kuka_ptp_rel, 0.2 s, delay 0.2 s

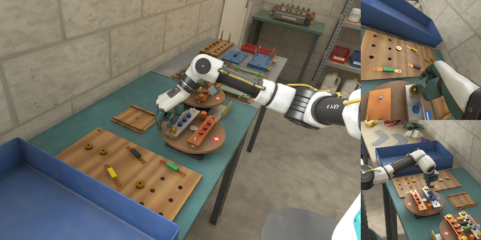R joints 10 58 94 83 -73 -41, 447 -441 87, 0 1 -100, 72 70 1, 1, tips 11 41 120, 15 70 126, 7 44 74, -10 40 65, -22 39 59. Torso joints 396. Base. Camera 252 235 598, 19 -81 -56, -95 -30 12

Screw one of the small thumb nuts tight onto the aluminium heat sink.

PTP_REL {A1 -0.05, A2 0.03, A3 0.11, A4 -0.02, A5 0.03, A6 0.09}
GRIP(26.6)
SET_thumb({thumb_x 7.6, thumb_y 0.5, thumb_z 1.2})
SET_base({forward -0.1, left -0.3, turn_left 0.02})
